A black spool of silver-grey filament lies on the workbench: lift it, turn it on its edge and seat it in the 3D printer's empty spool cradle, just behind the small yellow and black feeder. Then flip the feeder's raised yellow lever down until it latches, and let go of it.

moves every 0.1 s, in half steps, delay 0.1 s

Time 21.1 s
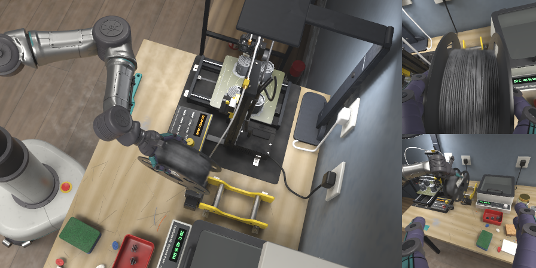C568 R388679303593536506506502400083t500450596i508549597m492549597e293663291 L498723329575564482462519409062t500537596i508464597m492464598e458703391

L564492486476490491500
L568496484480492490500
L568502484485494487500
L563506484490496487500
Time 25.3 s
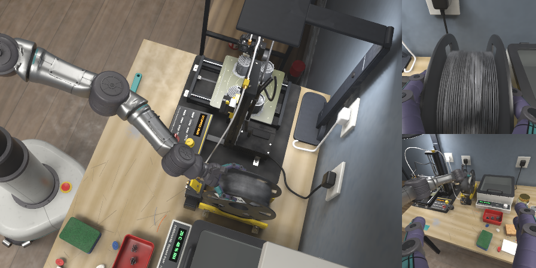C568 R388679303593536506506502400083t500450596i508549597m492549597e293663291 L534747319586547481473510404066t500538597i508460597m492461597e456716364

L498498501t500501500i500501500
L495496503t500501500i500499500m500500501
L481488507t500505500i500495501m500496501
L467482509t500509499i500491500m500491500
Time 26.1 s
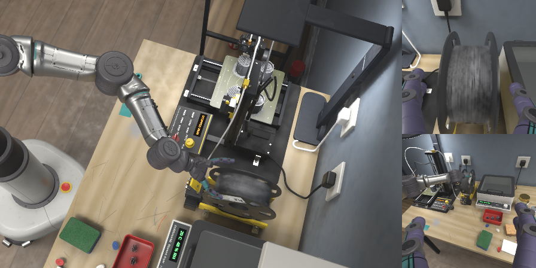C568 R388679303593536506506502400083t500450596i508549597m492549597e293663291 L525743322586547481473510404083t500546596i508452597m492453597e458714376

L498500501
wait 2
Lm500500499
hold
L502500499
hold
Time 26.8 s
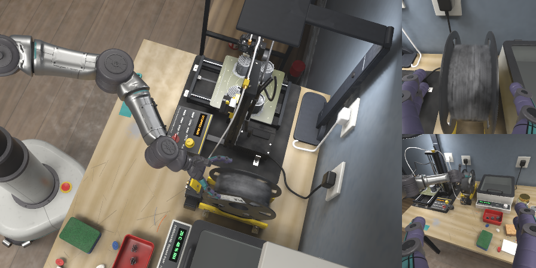C568 R388679303593536506506502400083t500450596i508549597m492549597e293663291 L524743322586547481473510404081t500547596i508454596m492455597e458713377

hold
hold
L471510498500500509500t500497500i500504500m500504500
L443522496499500518500t500493500i500508500m500508500
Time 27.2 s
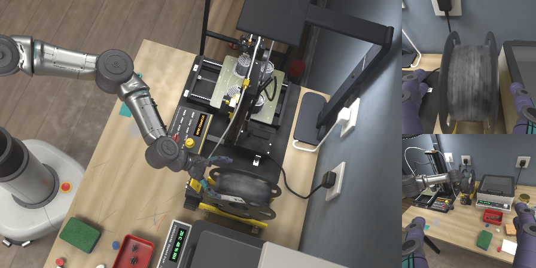C568 R388679303593536506506502400083t500450596i508549597m492549597e293663291 L522744322585549480473509404080t500546596i508455596m492455596e458713377

L438528495498500521500t500490500i500511500m500511500
L448534497498500519500t500490500i500511500m500511500
L460542499499502516500t500492499i500512500m500512500
L471546498498502514500t500494499i500512500m500512500e496518502
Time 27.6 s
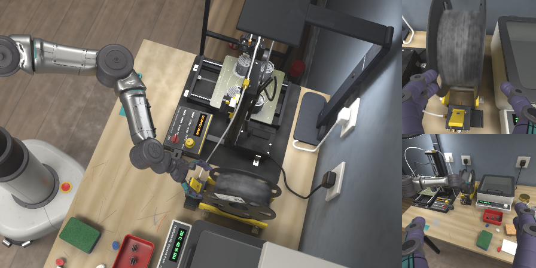C568 R388679303593536506506502400083t500450596i508549597m492549597e293663291 L512750321578559480472505404059t500536596i508466596m492466597e458713380

L480552500499500512500t500495500i500507500m500506500
L489558501499500512500t500494500i500505500m500505500
L492556502500500509500t500493500i500504500m500504500
L493552503499500507500t500495500i500501500m500501500
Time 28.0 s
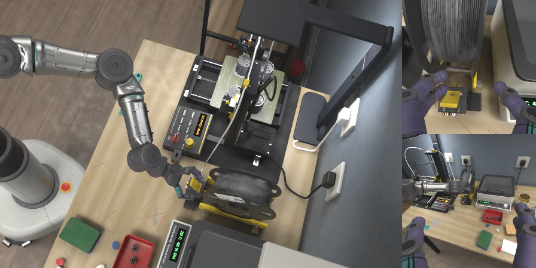C568 R388679303593536506506502400083t500450596i508549597m492549597e293664291 L508762321573565479471501404044t500529596i508475597m492475597e457717380

L493544503t500495500i500508499m500507499
L492538502t500499500i500501500m500501500
L488532503t500499500
L487528506501500502500t500498500i500499501
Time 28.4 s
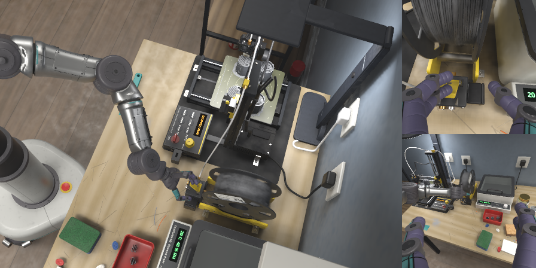C568 R388679303593536506506502400083t500450596i508549597m492549597e293664291 L506771322571567478471500404035t500525596i508479596m492479596e456720378

L485526505
L483522506
L485522505m500499501
L489522505
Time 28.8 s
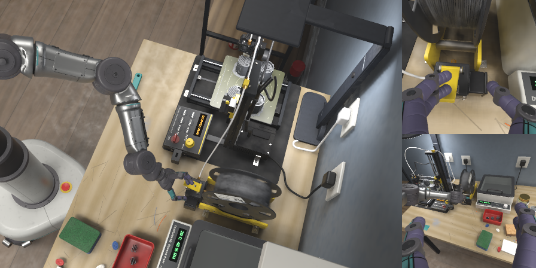C568 R388679303593536506506502400083t500450596i508549597m492549597e293664291 L503776323571567479471500404034t500523596i508478597m492478596e455723379

L490522502
L490522502
hold
L498508501
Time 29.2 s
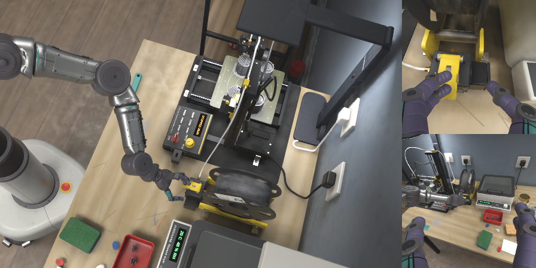C568 R388679303593536506506502400083t500450596i508549597m492549597e293664291 L501780323571567479471500404034t500523596i508478597m492478597e454724378

hold
Lm500499501
L498504501t500502500i500498500m500497501
L495486503t500505500i500495500m500493501
L490466502t500509500i500491500m500488501
L486452504t500511500i500489500m500487500
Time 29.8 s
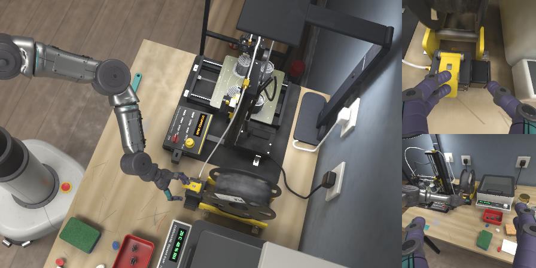C568 R388679303593536506506502400083t500450596i508549597m492549597e293664291 L501779323571567479471501404037t500524596i508477597m492476597e455723379

L481450507t500512500i500488499m500489499
L475450507t500512500i500488499m500490499e504478527
L469452510t500511500i500488500m500490500
L464454512t500510500i500488500m500489500
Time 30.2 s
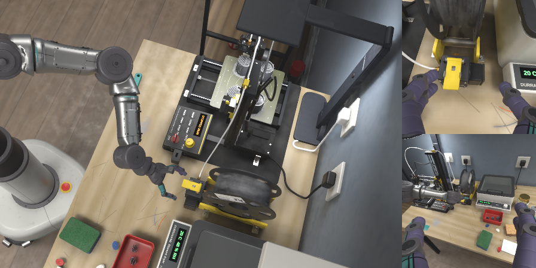C568 R388679303593536506506502400083t500450596i508549597m492549597e293663291 L497769325571567478471500404063t500538596i508464597m492463597e456718384

L461454511t500509500i500490500m500491500
L461454511
L463458510i500498500
L477474506
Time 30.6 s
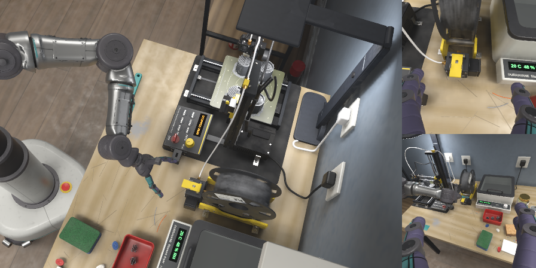C568 R388679303593536506506502400083t500450596i508549597m492549597e293663291 L489759327571567478471500404083t500549596i508451597m492451597e457712389

L492490502
hold
hold
hold
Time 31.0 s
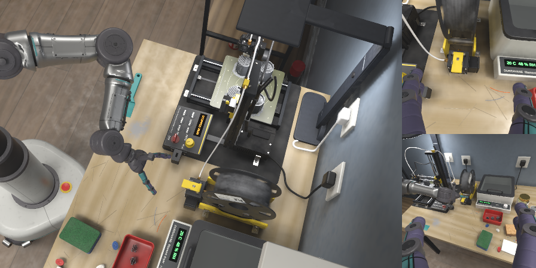C568 R388679303593536506506502400083t500450596i508549597m492549597e293663291 L486755328571567478471500404083t500550596i508451597m492450597e457711390

hold
hold
hold
hold
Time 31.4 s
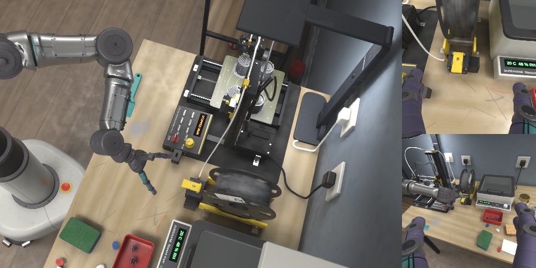C568 R388679303593536506506502400083t500450596i508549597m492549597e293663291 L486755328571567478471500404083t500550596i508451597m492450597e457711390

hold
hold
hold
hold
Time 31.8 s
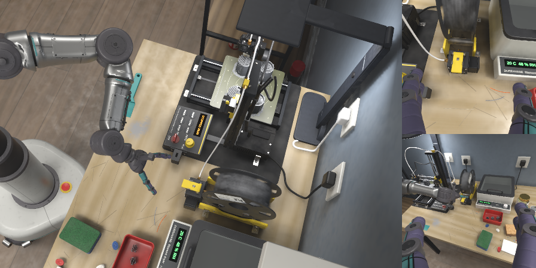C568 R388679303593536506506502400083t500450596i508549597m492549597e293663291 L486755328571567478471500404083t500550596i508451597m492450597e457711390

done
